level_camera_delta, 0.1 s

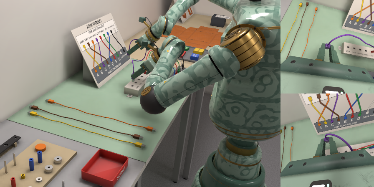R -3 540 1499, -66 70 26, 37 0 93, 15. L 23 565 1281, -65 72 25, 37 1 93, 15. Base. Camera 729, 3 45 89, 100 -7 0

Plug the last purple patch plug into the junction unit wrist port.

R500500500500500500485 L500500500500500500485 B499497500
